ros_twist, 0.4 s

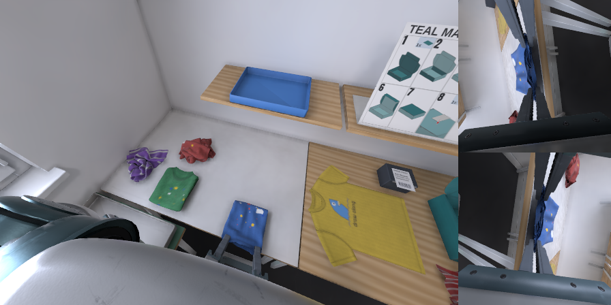R 251 -52 814, 86 11 -49, 50 -1 87, 7. L 255 78 813, 86 -13 -49, -50 1 -87, 8. Base. Head 18 52. Camera 122 24 1594, 58 19 -79, 31 -95 0

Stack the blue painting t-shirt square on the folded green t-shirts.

right_twist: {linear: {x: 0.020, y: 0.001, z: 0.035}, angular: {x: 0.00, y: 0.38, z: 0.00}}
right_gripper: {position: 0.005}
left_twist: {linear: {x: 0.020, y: -0.002, z: 0.032}, angular: {x: 0.00, y: 0.38, z: 0.00}}
left_gripper: {position: 0.005}
cmd_vel: {linear: {x: 0.000, y: 0.000}, angular: {z: 0.000}}
head: {pan: 0.00, tilt: 0.00}
